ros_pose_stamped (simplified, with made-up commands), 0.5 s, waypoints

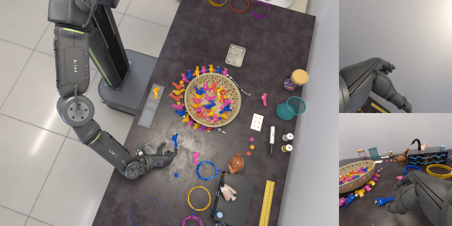R 429 -451 803, 7 76 -65, 99 -10 -1, 23, tips 13 15 105, 13 63 106, 5 37 62, -8 34 56, -18 33 50. L 478 -66 1325, 33 -94 12, -94 -33 4, 81, tips 13 10 103, 18 -89 104, 3 -89 105, -11 -90 102, -24 -88 86. Camera 463 -578 1756, -8 27 -96, 95 32 1
right_pose: {position: {x: 0.4286, y: -0.4515, z: 0.8026}, orientation: {x: -0.674, y: -0.608, z: -0.310, w: 0.284}}
right_gripper: {position: 0.0226}
right_thumb: {thumb_x: 0.0127, thumb_y: 0.0147, thumb_z: 0.1046}
right_index: {index_x: 0.0131, index_y: 0.0634, index_z: 0.1056}
right_middle: {middle_x: 0.0052, middle_y: 0.0366, middle_z: 0.0623}
right_ring: {ring_x: -0.0081, ring_y: 0.0339, ring_z: 0.0557}
right_little: {little_x: -0.0181, little_y: 0.0326, little_z: 0.0503}
left_pose: {position: {x: 0.4781, y: -0.0656, z: 1.3255}, orientation: {x: 0.549, y: -0.370, z: 0.603, w: 0.445}}
left_gripper: {position: 0.0806}
left_thumb: {thumb_x: 0.0126, thumb_y: 0.0103, thumb_z: 0.1033}
left_index: {index_x: 0.0178, index_y: -0.0890, index_z: 0.1043}
left_middle: {middle_x: 0.0033, middle_y: -0.0895, middle_z: 0.1053}
left_ring: {ring_x: -0.0106, ring_y: -0.0901, ring_z: 0.1021}
left_little: {little_x: -0.0236, little_y: -0.0879, little_z: 0.0857}

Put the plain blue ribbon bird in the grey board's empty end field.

right_pose: {position: {x: 0.4315, y: -0.4083, z: 0.7679}, orientation: {x: -0.691, y: -0.609, z: -0.291, w: 0.259}}
right_thumb: {thumb_x: 0.0128, thumb_y: 0.0147, thumb_z: 0.1046}
right_index: {index_x: 0.0132, index_y: 0.0636, index_z: 0.1056}
right_middle: {middle_x: 0.0054, middle_y: 0.0366, middle_z: 0.0629}
right_ring: {ring_x: -0.0081, ring_y: 0.0340, ring_z: 0.0560}
right_little: {little_x: -0.0180, little_y: 0.0327, little_z: 0.0504}
left_pose: {position: {x: 0.4779, y: -0.0655, z: 1.3256}, orientation: {x: 0.548, y: -0.370, z: 0.603, w: 0.445}}
